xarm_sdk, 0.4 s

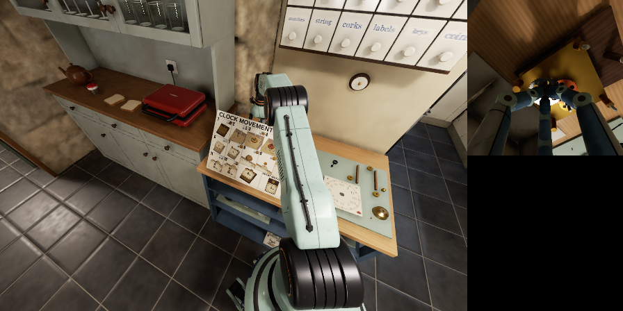R 519 -418 915, 1 0 -100, -73 -69 -1, 8, tips 0 -11 147, 10 6 146, -11 6 147. Base. Camera 32 160 1529, 51 -42 -75, -64 -77 0
arm.set_servo_cartesian([519.1, -418.2, 915.2, -179.7, -0.3, -46.6])
arm.set_gripper_position(48)
arm.move_thumb(0.0, -11.3, 146.7)
arm.move_index(10.0, 6.0, 146.0)
arm.move_middle(-11.4, 6.2, 146.7)
base.move(0.0, 0.0, 0.0)

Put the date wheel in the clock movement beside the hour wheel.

arm.set_servo_cartesian([520.7, -418.1, 903.8, -179.2, 0.3, -47.1])
arm.set_gripper_position(0)
arm.move_thumb(0.0, -0.4, 141.0)
arm.move_index(-1.2, 0.0, 139.9)
arm.move_middle(2.3, -2.1, 138.7)
base.move(-0.1, 0.0, 0.0)
